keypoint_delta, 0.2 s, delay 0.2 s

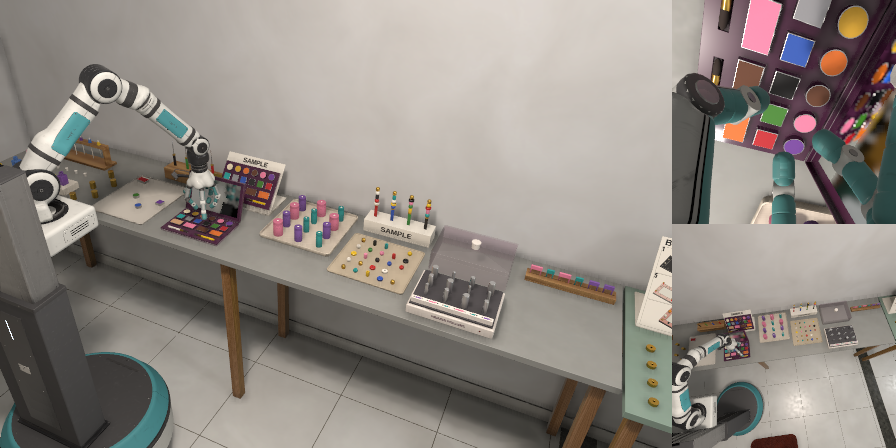R -465 1111 1806, 0 100 0, 86 0 52, 44, tips 0 -30 147, 108 -35 133, 18 24 147, -18 24 147, -112 -37 129. Base. Camera 1219, 2 55 84, 100 -4 0

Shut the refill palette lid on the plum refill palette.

R512418547516499475483500523t500501500i504498496m500499500r500500500l500500500 B500500500
